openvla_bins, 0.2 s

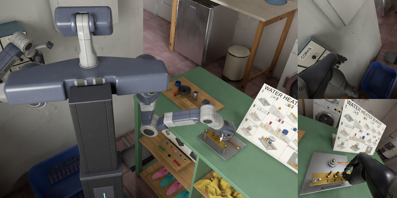R 365 180 1369, 0 67 74, 99 -12 10, 0, tips 16 36 124, 16 54 126, 7 45 64, -10 42 57, -22 42 52. L -535 -151 1369, -2 77 63, 18 63 -76, 96, tips 15 12 123, 21 -106 124, 4 -106 125, -13 -107 122, -28 -102 104. Base. Camera 1102, 2 -77 -64

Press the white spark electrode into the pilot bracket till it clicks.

128 131 130 128 128 128 0 128 128 128 128 128 128 128 128 128 128 128 128 128 128 128 128 128 128 128 128 128 255 128 128 128 128 128 128 128 128 128 128 128 128 128 128 128 128 128 128
